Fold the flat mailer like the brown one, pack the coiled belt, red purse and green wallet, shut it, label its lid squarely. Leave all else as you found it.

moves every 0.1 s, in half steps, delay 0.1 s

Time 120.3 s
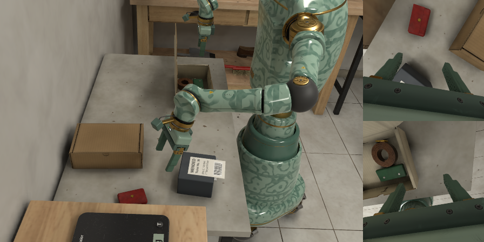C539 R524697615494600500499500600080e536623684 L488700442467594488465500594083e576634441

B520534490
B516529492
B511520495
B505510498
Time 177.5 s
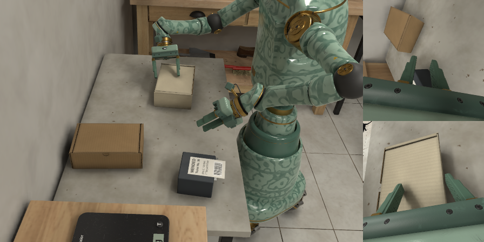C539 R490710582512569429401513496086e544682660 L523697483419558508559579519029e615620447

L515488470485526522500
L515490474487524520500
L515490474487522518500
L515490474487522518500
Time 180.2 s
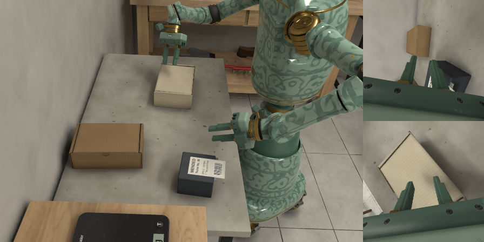C539 R493699591487586451423522560040e542674672 L530695471412541526539591488029e627620449

R515492523523554483500
R517490523523554483488
R517490523523554483500
R517490523523554483491
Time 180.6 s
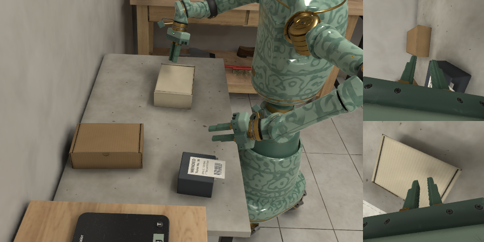C539 R496697596482595473458517589017e536665672 L530695471412541526539591488029e627620449

R519490521521552483500
R521490521521552483494
R517492519519544485500e478458485
R512494514512532488500
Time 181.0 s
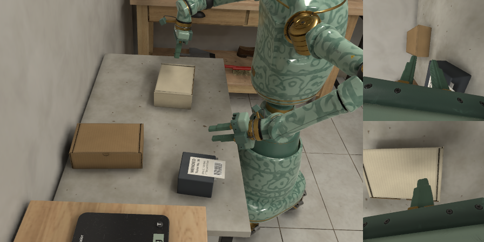C539 R500695601487599495497505600000e531654670 L530694471412541526539591488029e627620449

R506496508506518494500
R504498502502506498500
hold
hold
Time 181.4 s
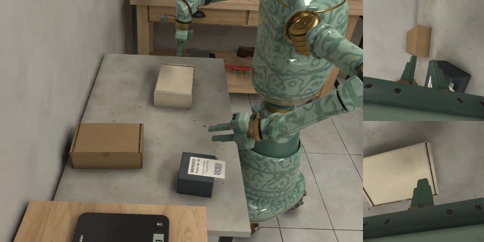C539 R501694602491600501509500600000e530652669 L530695471412541526539591488029e627620449

B500501501
B500506511
B500515528
B500523542
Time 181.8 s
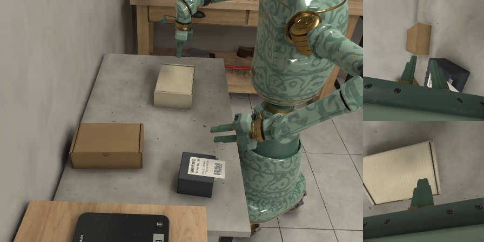C539 R501695595491600500505501600000e526652662 L534694465411541522539591489029e632620447

L502502494 B500526546
B500523541
B500514526
hold
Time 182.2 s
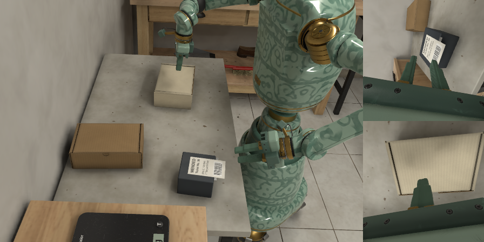C539 R501694571491600500493500600000e519652644 L549695446409541512540591494029e647620440

hold
hold
hold
hold
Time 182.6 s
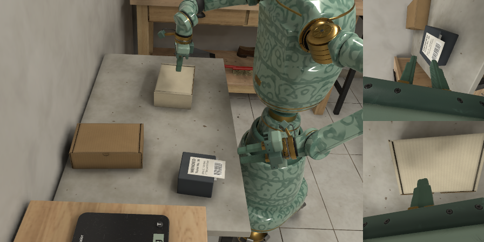C539 R501694571491600499493500600000e519652641 L550694446409541512540591494029e649620440

hold
hold
hold
hold
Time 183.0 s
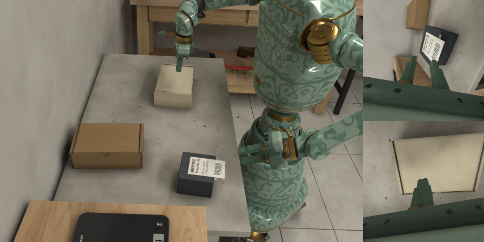C539 R501694571491600499493500600000e519652641 L550694446409541512540591494029e649620440

R502500521500504500500 L492520500501500506500
R501500547500506500500 L479544502502500513500
R499500569500510500500 L469564504503498517500
R500498584500512500500 L462570505502498519497
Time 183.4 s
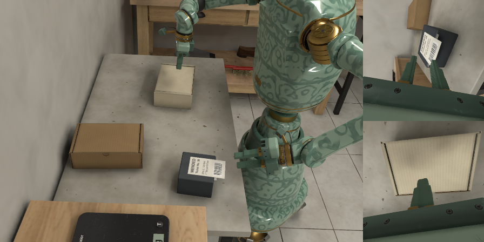C539 R501694580490600500498500600000e520651650 L546703446406533513533594496029e640628436

R501498590500512500500e529498579 L462546507500498512500
R501500588500512498500e534500574 L464516505499498504500
R502500574500510498500 L473502505
R500500553502508500500 L481500504
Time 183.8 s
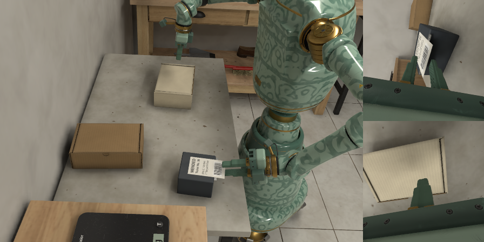C539 R501694598491600500506501600000e527650667 L538709448404527512527596496026e629634433

R501500529 L490500500
hold
hold
L502498500500500500474
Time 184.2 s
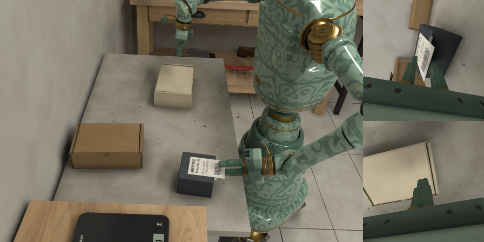C539 R501694602491600501508500600000e529650669 L536710448405527512527596496026e628635433

hold
hold
R500498500
hold
L506498501
